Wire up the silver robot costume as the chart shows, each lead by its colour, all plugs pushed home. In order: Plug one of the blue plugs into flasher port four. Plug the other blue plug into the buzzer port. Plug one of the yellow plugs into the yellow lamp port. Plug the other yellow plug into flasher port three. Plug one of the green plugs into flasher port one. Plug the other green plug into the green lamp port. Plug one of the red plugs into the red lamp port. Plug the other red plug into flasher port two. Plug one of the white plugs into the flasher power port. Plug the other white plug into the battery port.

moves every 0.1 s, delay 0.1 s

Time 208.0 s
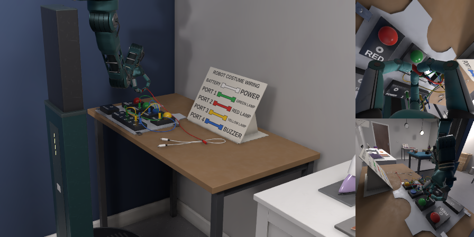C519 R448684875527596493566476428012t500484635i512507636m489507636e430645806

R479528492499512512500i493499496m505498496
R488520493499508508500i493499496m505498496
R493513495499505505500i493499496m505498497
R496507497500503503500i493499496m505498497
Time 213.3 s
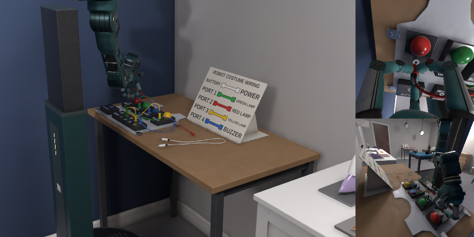C519 R434694888499600500528500404007t500488632i511506635m490506636e428645806

R500506497498500500500i493493494m505494496
R500506498498500500500i493493494m505493496
R500505499i493493494m505493496
R500504500i493493494m505493496
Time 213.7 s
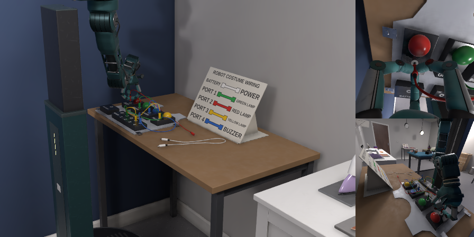C519 R434696886499600497528497404007t500488632i511506635m490506636e428645807

R500505499i493493494m505493495
R500505499i493493494m505493495
R500506500i495494495m504494496
Rt500503499i494493494m505493496
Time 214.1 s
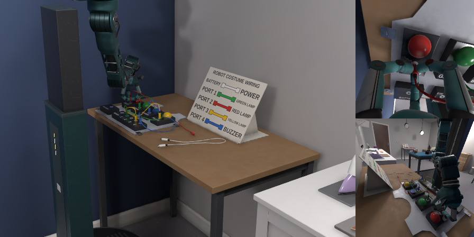C519 R434698886499600497528497404007t500488632i511506635m490506636e428645807

Ri494493494m505493496
Ri494493495m505493496
Ri494493495m505493496
R500504499t500505498i492492493m507492494
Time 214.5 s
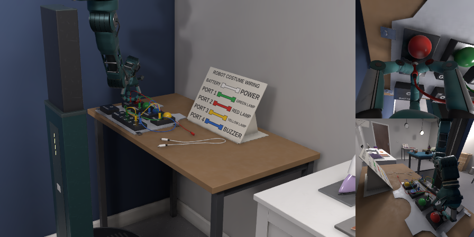C519 R434698886499600497528497404008t500488632i511506635m490506635e428645807

R500505499500500500500t500509494i485488486m514488488
R500507499501500500500t500511492i483487483m516487485
R500509499i483487483m516487485
R500510499i483487483m516487485
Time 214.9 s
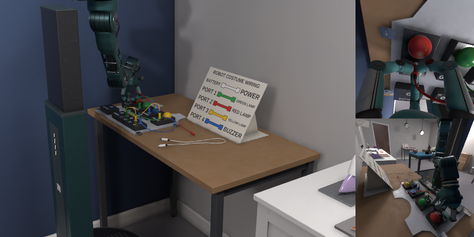C519 R434698886499600498528498404007t500488632i511506634m490506635e428645806

R500512500i483487483m516487485
R500513500i483487484m516487486
R500510500i483487483m516487485
Rt500510494i481489484m519489482
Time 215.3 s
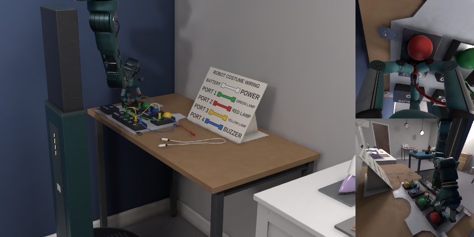C519 R434700886499600499528499404008t500488632i511506634m490506635e428646806

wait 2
R500505500t500505497i490494493m511494492
R500501500t500501500i499500500m501500500
R500500500t500499500i501500500m499500500
Rt500498500i501501500m499501500
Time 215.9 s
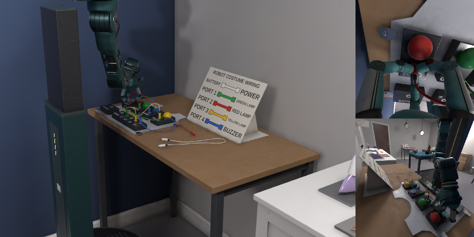C519 R434700886499600498528498404008t500488632i511506634m490506635e428646806

Rt500498500i501501500m499501500
R500500500
Rt500499500
hold
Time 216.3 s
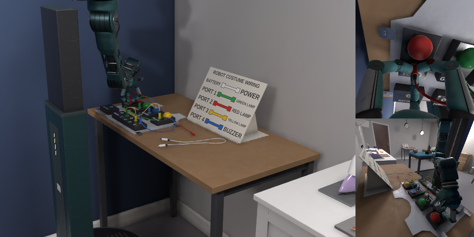C519 R434700886499600498528498404012t500486632i513507635m488507635e428646806

Rt500501500
hold
R500499500t500499500i502501500m498501500
R500494500t500498500
R500487500t500497501i503502500m496502500
R500476500t500496503i503502501m496502501
